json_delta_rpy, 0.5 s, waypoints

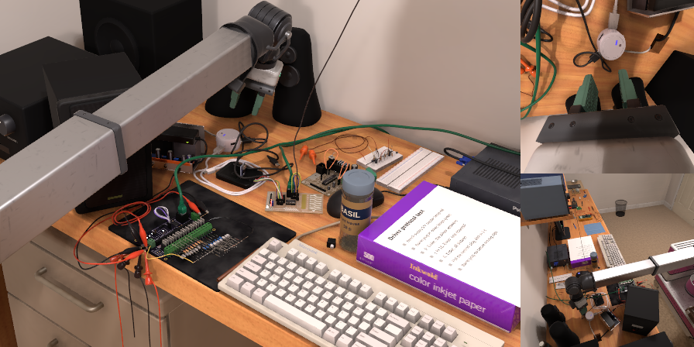R 72 -1197 845, 26 6 -96, 86 44 26, 36. Camera -924 -2 1661, 53 -66 -53, -78 -63 1

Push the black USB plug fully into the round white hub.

{"arm": {"position": {"x": 8.4, "y": 6.5, "z": -2.3}, "rotation": {"roll": 11.2, "pitch": 4.3, "yaw": -57.5}, "grip": 0.52}}
